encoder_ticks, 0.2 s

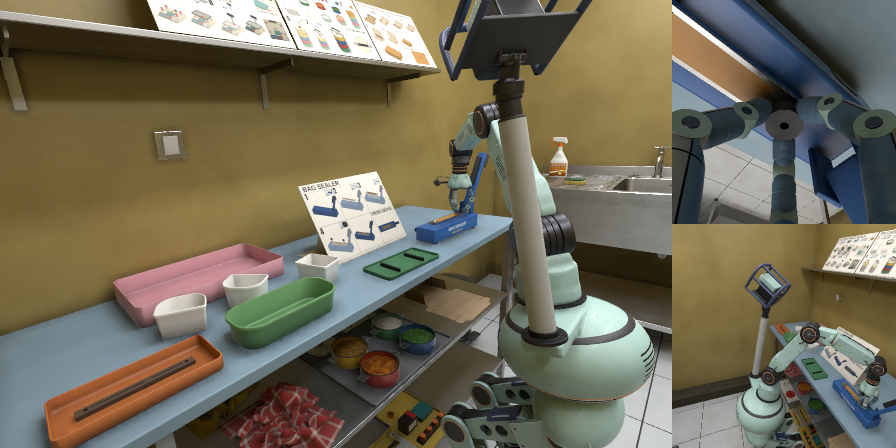R joints 44 20 85 9 67 36, 377 -351 91, 0 1 -100, 11 -99 0, 22, tips 0 -19 146, 17 9 146, -17 10 146. Torso joints 146. Base. Camera -315 979 435, 71 -65 -25, -69 -73 -7
2550,2273,3015,2150,2814,2463,22,0,-19,146,17,9,146,-17,10,146,146,0,0,2048

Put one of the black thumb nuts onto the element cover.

2550,2271,3017,2151,2812,2752,7,0,-11,143,9,5,143,-10,5,143,146,0,0,2048
